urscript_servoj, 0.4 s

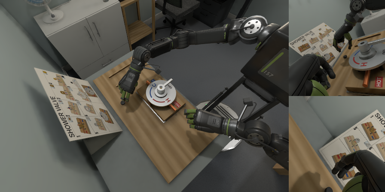R joints 45 54 -26 81 70 -57 -23, 613 -396 93, 29 -1 -96, 86 44 25, 41, tips 15 19 124, 24 75 126, 6 75 125, -9 40 66, -22 39 59. L joints 86 27 -90 108 54 -33 48, 461 -112 149, 9 -44 -90, -56 72 -41, 21, tips 17 -21 106, 17 -72 107, 6 -43 74, -10 -40 66, -22 -39 59. Torso joints 395. Camera 707 -55 720, -22 -41 -88, -81 58 -7
servoj([0.7776, 0.9361, -0.4482, 1.4056, 1.2287, -0.9906, -0.3998]) # right
rq_move(146) # right
set_thumb([0.015, 0.019, 0.124]) # right
set_index([0.024, 0.075, 0.126]) # right
set_middle([0.006, 0.075, 0.125]) # right
set_ring([-0.009, 0.040, 0.066]) # right
set_little([-0.022, 0.039, 0.059]) # right
servoj([1.4959, 0.4697, -1.5623, 1.8876, 0.9500, -0.5785, 0.8426]) # left
rq_move(198) # left
set_thumb([0.017, -0.021, 0.106]) # left
set_index([0.017, -0.072, 0.107]) # left
set_middle([0.006, -0.043, 0.074]) # left
set_ring([-0.010, -0.040, 0.066]) # left
set_little([-0.022, -0.039, 0.059]) # left
set_torso([0.395])

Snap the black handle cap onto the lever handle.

servoj([0.7530, 0.8448, -0.4689, 1.3486, 0.8475, -0.8175, -0.0854]) # right
rq_move(145) # right
set_thumb([0.015, 0.018, 0.124]) # right
set_middle([0.007, 0.075, 0.125]) # right
set_ring([-0.009, 0.040, 0.065]) # right
servoj([1.4960, 0.4694, -1.5615, 1.8894, 0.9485, -0.5802, 0.8445]) # left
set_thumb([0.017, -0.022, 0.107]) # left
set_middle([0.006, -0.044, 0.074]) # left
set_ring([-0.010, -0.040, 0.065]) # left
set_little([-0.021, -0.039, 0.059]) # left
